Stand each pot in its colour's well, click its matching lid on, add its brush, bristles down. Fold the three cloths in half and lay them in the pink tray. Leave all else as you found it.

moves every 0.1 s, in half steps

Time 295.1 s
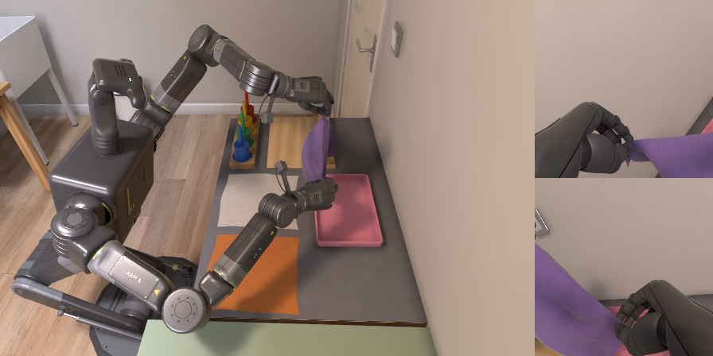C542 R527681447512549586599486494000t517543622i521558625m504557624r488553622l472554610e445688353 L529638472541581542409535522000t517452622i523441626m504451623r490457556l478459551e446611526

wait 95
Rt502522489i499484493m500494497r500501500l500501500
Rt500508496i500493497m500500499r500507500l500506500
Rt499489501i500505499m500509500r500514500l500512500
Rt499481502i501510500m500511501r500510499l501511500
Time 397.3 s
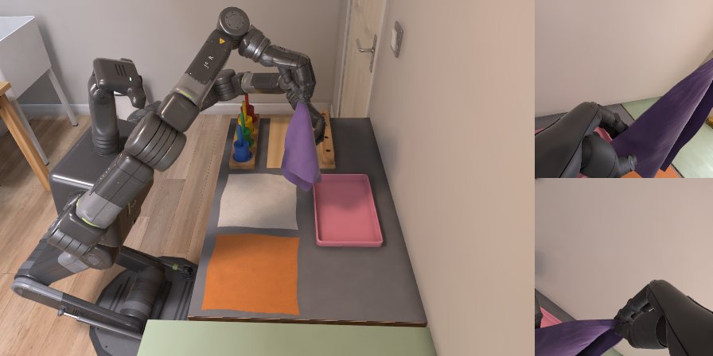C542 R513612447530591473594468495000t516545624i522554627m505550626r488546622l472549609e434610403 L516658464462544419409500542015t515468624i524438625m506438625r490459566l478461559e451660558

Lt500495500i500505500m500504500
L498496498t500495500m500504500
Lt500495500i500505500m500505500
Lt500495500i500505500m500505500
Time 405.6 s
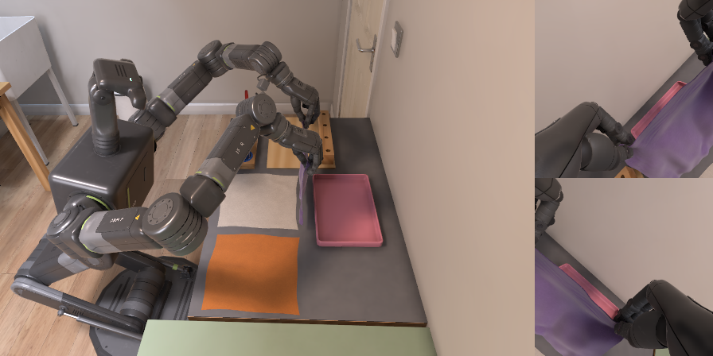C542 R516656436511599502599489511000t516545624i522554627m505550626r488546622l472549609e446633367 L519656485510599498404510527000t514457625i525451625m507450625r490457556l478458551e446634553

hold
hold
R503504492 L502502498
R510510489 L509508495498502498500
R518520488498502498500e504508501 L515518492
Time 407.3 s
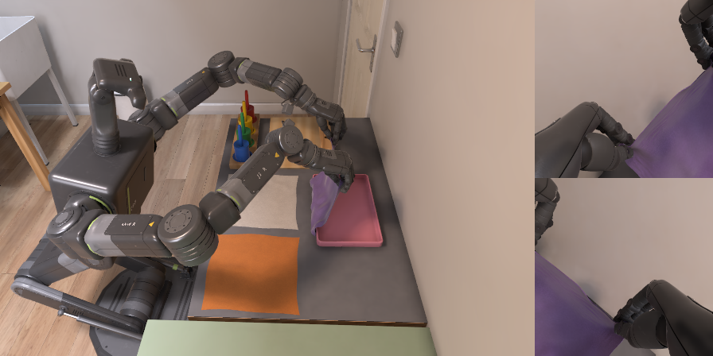C542 R538669433526597503596474510000t516545624i522553627m505550626r488546622l472549609e451643369 L541669481525597493407526527000t514457625i525451625m507450625r490457556l478458551e453641548

R535514493499500490500 L537512497497500490500e512510490
R535514493499500490500 L536514499497500490500
R535516495502500488500 L535512499495502489500
R535516495502502488500 L535514499495502489500
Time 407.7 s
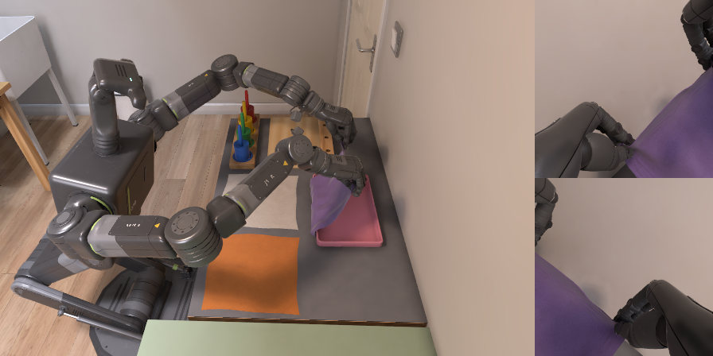C542 R547672432533594504594466510000t516545624i522553627m505550626r488546622l472549609e453647371 L550672480532594491410534526000t514457625i525451625m507450625r490457556l478458551e456643546

R535516493499502490500 L535514499495500489500
R535516493499500490500e508514517 L535514499497500490500
R535516493502500488500 L535514497497500490500
R535516493502500488500 L535516497495500489500
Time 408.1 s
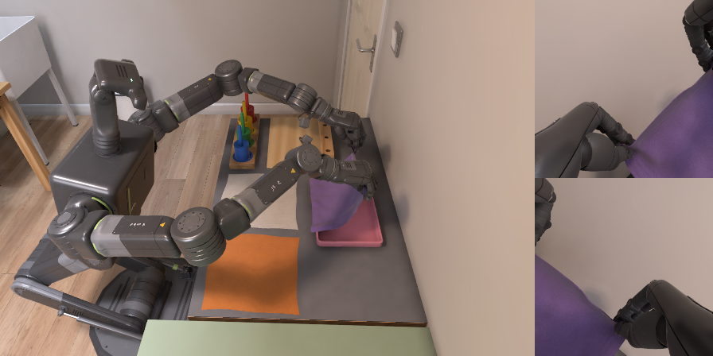C542 R554675432539592504591461510000t516545624i522553627m505550626r488546622l472549609e454650374 L557676480538592490412539526000t514457625i525451625m507450625r490457556l478458551e459647544

R535516493499500490500 L535514499495500489500e512512484
R529514494499502490500 L530512500497500492500e512514484
R521510495501502492500 L522508499497500494500e510516487
R511508493 L510506499e507510491
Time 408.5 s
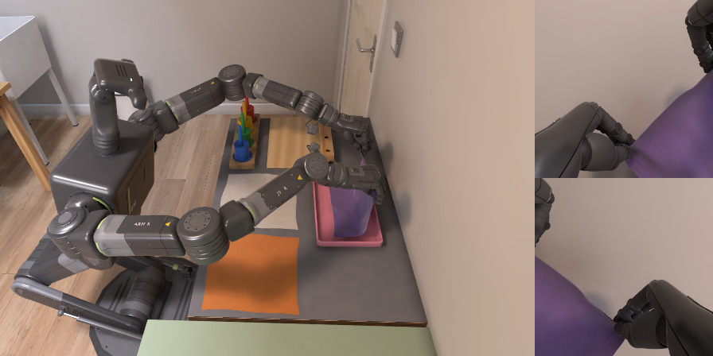C542 R562679431546589505588454509000t516545624i522553627m505550626r488546622l472549609e456654378 L565679480544589488415546525000t514457625i525451625m507450625r490457556l478458551e461650541

hold
R499498494498500498500
hold
hold
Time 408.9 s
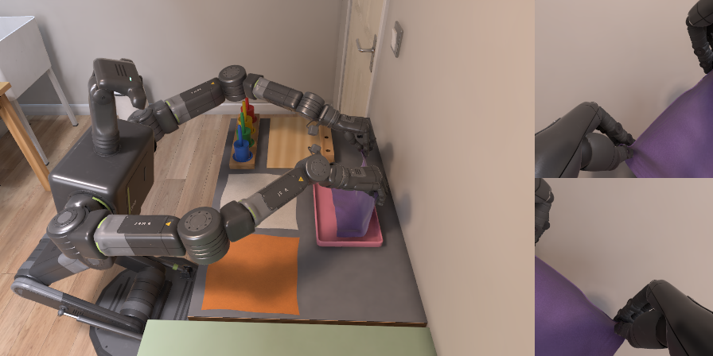C542 R563679431547588505588453509000t516545624i522553627m505550626r488546622l472549609e456654378 L566680479545589487415546525000t514457625i525451625m507450625r490457556l478458551e461650541

R499498496
hold
R495504495500502502500 L494502499
R491512495499502504500 L492510499502500502500
R489520494499500508500 L488518498501500506500
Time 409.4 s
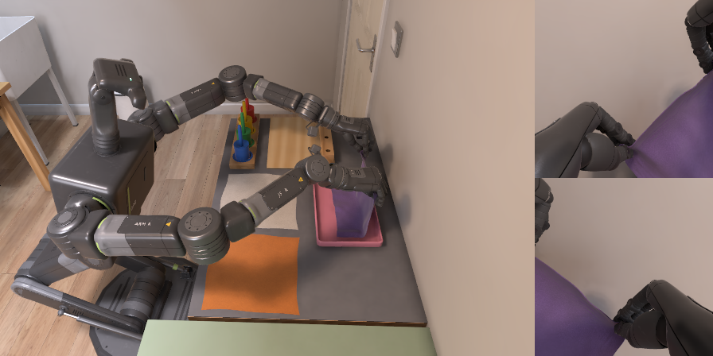C542 R563680431546589505588454509000t516545624i522553627m505550626r488546622l472549609e456655378 L565680479544589487415546525000t514457625i525451625m507450625r490457556l478458551e461650541

R487524494499500510500 L486522498501500508500
R484526496499500510500 L484524500503500510500
R484526496499500508500 L484524500503500510500
R484526496499502510500 L484524498503500510500
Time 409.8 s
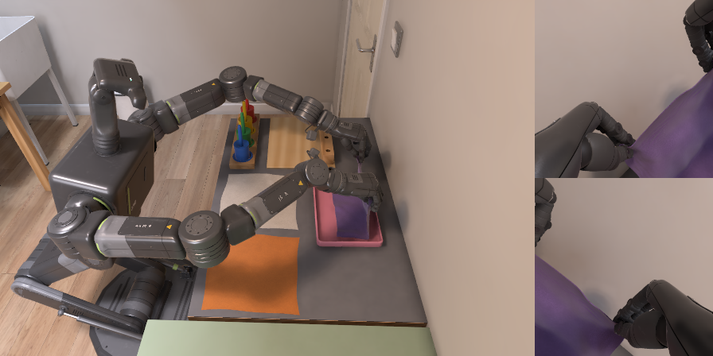C542 R560686431540592505591460510000t516545624i522553627m505550626r488546622l472549609e456656377 L562686479538592490412539525000t514457625i525451625m507450625r490457556l478458551e461651541

R484524496499502510500 L484524498501500508500
R488518496499500508500 L488518498501500506500
R491512495 L490512501501500504500
R495506495
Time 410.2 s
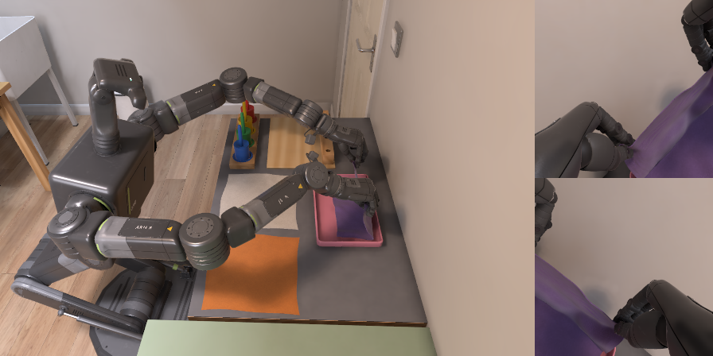C542 R558690431535594504593465510000t516545624i522553627m505550626r488546622l472549609e456658376 L560691479534594491410535526000t514457625i525451625m507450625r490457556l478458551e461652541

hold
hold
hold
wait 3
R505498497500500498500 L504498501498502498500
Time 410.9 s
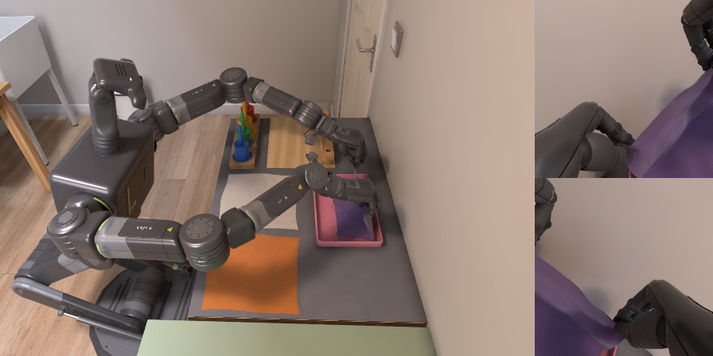C542 R557691431535594504593465510000t516545624i522553627m505550626r488546622l472549609e456658376 L560691479534594491410535526000t514457625i525451625m507450625r490457556l478458551e461652541

R511500495501500496500 L510498499497502495500
R519502497499500492500 L516498500497500492500
R527500496500500488500 L522498501495500489500
R529500494500502486500 L524500501496500487500
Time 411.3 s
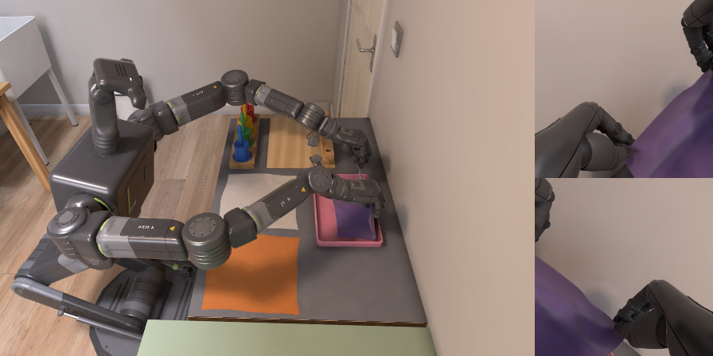C542 R563691431541591505591459510000t516545624i522553627m505550626r488546622l472549609e456660379 L564692479539591489412541526000t514457625i525451625m507450625r490457556l478458551e462654541

R525502495502502488500 L522500501496500487500
R513506496501500492500 L510502501e503506496
R499508496e500504500 L496506501
R482510496500502500500 L480508501500500502500
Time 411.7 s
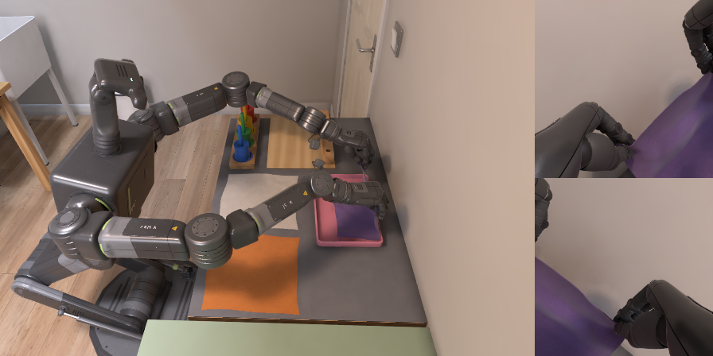C542 R565693431545589505589455509000t516545624i522553627m505550626r488546622l472549609e457661380 L566693479543590488414545525000t514457625i525451625m507450625r490457556l478458551e462656540

R472510496499502504500 L469512502501500504500
R466514497499500508500 L465514503501500506500
R464514499499500508500 L465514503501500506500
R466516499499500506500 L465514503501500506500
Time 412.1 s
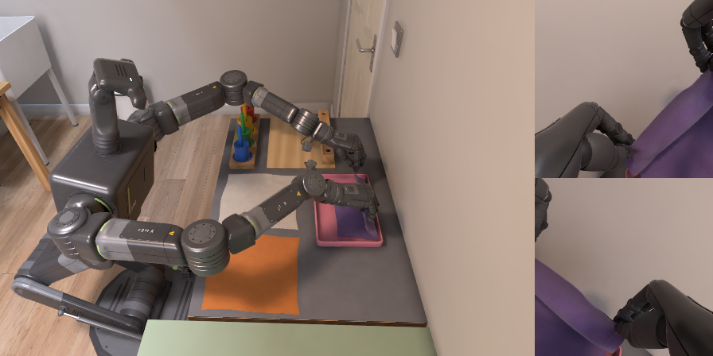C542 R559696432541591505591459509000t516545624i522553627m505550626r488546622l472549609e456661375 L560696480540591489413541526000t514457625i525451625m507450625r490457556l478458551e460656544

R468518500497500506500 L467516503501500506500
R470520498497502506500 L469520504501500506500
R472524498 L469524504
R472526498499500504500 L471526502499500504500
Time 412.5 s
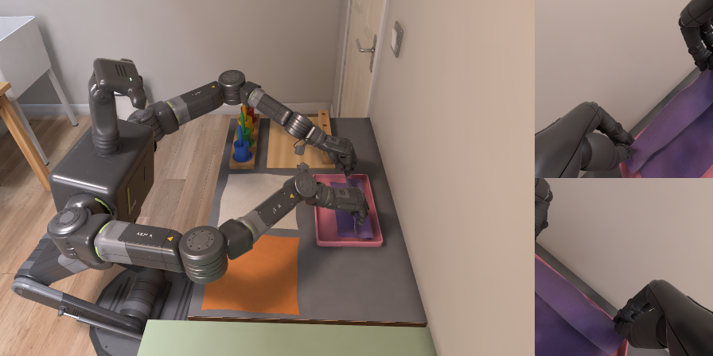C542 R552701433538592504592462509000t516545624i522553627m505550626r488546622l472549609e455663372 L553701481537593490411538526000t514457625i525451625m507450625r490457556l478458551e458658548

R472526496499500504500e498506488 L473524502499500504500
R474528496499500504500 L475526503501500504500
R478530497499500504500 L475528503e497506506
R482534498 L480530501499500504500
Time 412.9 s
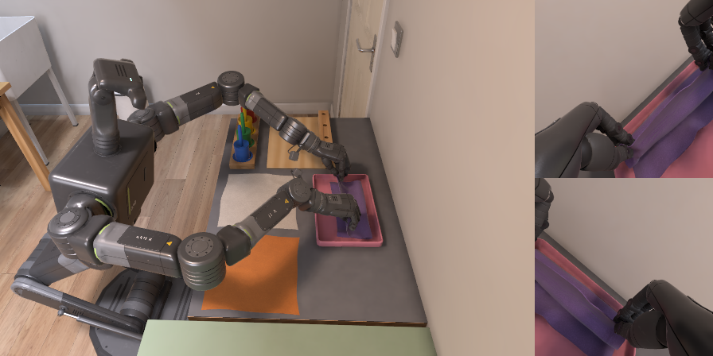C542 R547707433536593505593464510000t516545624i522553627m505550626r488546622l472549609e454665369 L548707481535593491410536526000t514457625i525451625m507450625r490457556l478458551e457660550

R484530498499502504500 L484528502
R486524496 L488524502
R490516497 L490514501500500502500
R495508495498500500500
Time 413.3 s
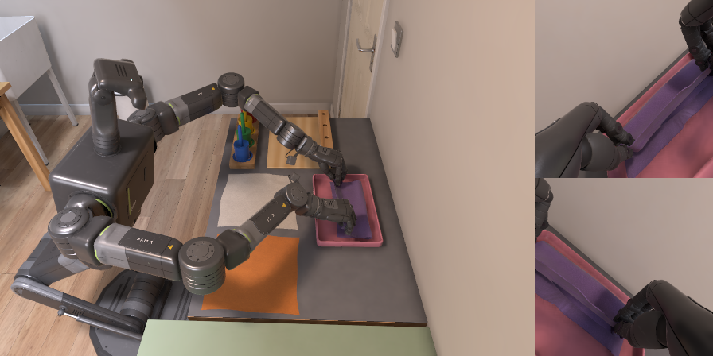C542 R545712433534594504593465509000t516545624i522554627m505550626r488546622l472549609e454667368 L547712481533594491410535526000t514457625i525451625m507450625r490457556l478458551e456662551

hold
hold
hold
Le503480494
Le504458488
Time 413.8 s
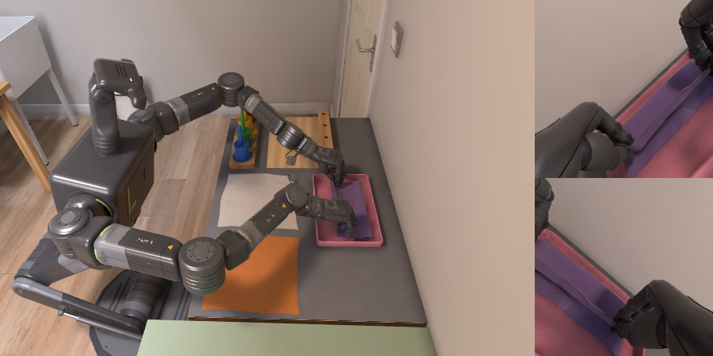C542 R545712433534594504593465510000t516545624i522554627m505550626r488546622l472549609e454668368 L546712481533594491410534526000t514457625i525451625m507450625r490457556l478458551e457660551

Le504450484
Le505452480
Le503452480
Le503452476
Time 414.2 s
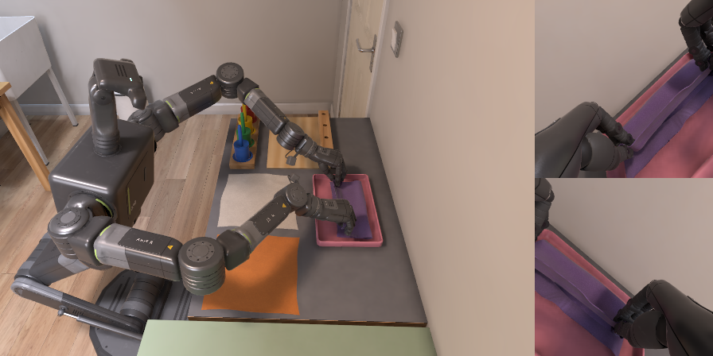C542 R545712433534594504593465510000t516545624i522554627m505550626r488546622l472549609e454667368 L546712481533594491410534526000t514457625i525451625m507450625r490457556l478458551e457650547

Le506454471
Le504454470
Le504464474
hold
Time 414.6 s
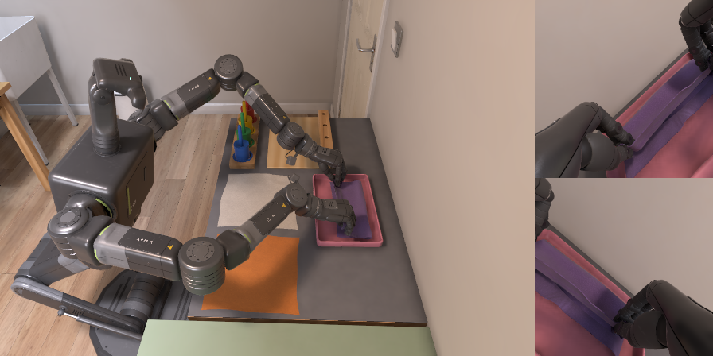C542 R545712433534594504593465510000t516545624i522554627m505550626r488546622l472549609e454667368 L546712481533594491410534526000t514457625i525451625m507450625r490457556l478458551e457641542

L498498502500500500500
hold
hold
hold
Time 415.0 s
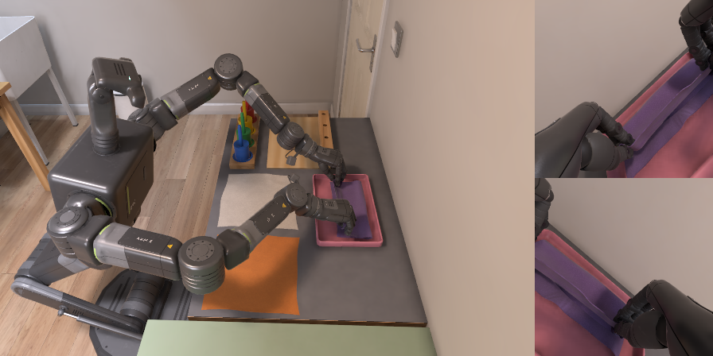C542 R545712433534594504593465510000t516545624i522554627m505550626r488546622l472549609e454667368 L546712482533594491410534526000t514457625i525451625m507450625r490457556l478458551e457640542

hold
R505490495 L504488499
R511482495500500498500 L510480497498500498500
R515470494501500496500 L517470496e503502494
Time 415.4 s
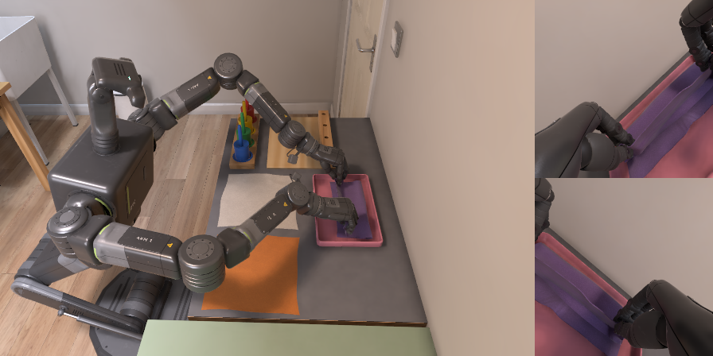C542 R547710433535594504593465510000t516545624i522553627m505550626r488546622l472549609e454666369 L548710481534594491410535526000t514457625i525451625m507450625r490457556l478458551e457640541

R519464495 L521464497499500496500e502504498
R525460493499502494500 L525460497499500494500e504506499
R527460494499502492500 L527458498499500494500e506508497
R529464494499500492500e502496512 L529464498497500494500e509518495
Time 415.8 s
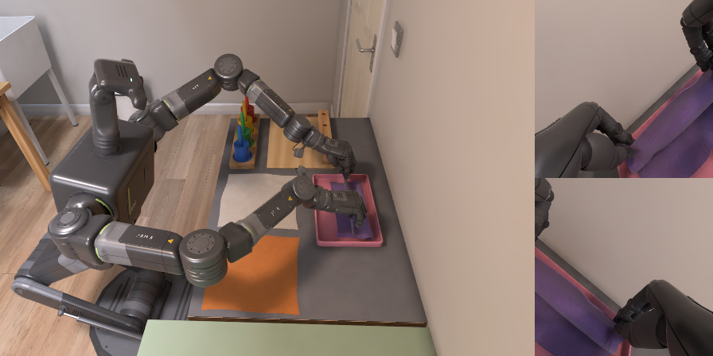C542 R552702433539592504592461509000t516545624i522553627m505550626r488546622l472549609e455664371 L554702481537592490411539526000t514457625i525451625m507450625r490457556l478458551e458641541

R531470492501500492500e505490521 L531470496497500492500e511524495
R533470493501500490500 L535470497497500492500e513524492
R533466493500500488500 L535466497495500491500
R533478493500500488500 L533476497495502489500
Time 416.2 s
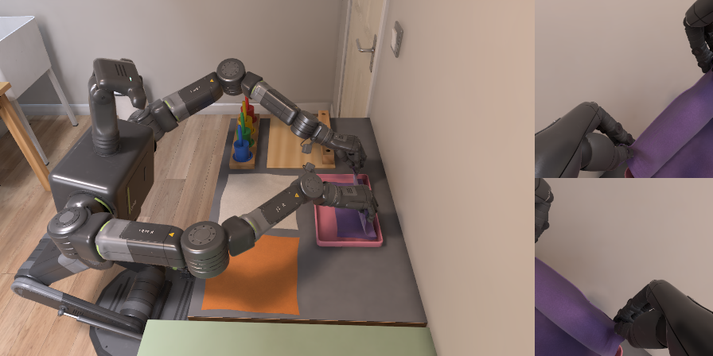C542 R560696432545589505589455510000t516545624i522553627m505550626r488546622l472549609e456662374 L562697480543590488414544525000t514457625i525451625m507450625r490457556l478458551e460644540

R538484491502502488500 L537482495496500487500
R542488492502502486500 L541488496496500487500
R540492491500500486500 L541490496496500485500
R529496492499500490500 L529494498495500489500
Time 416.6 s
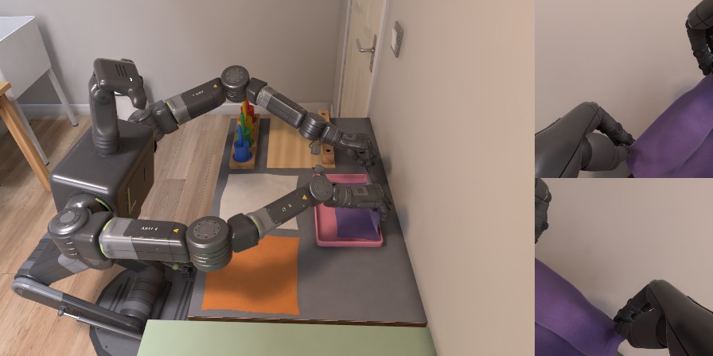C542 R569695431553585506584447509000t516545624i522553627m505550626r488546622l472549609e457664380 L571695479551585486418553524000t514457625i525451625m507450625r490457556l478458551e463649537

R515498494501502494500 L516498500497500494500
R505498497501502496500
L500498498
hold
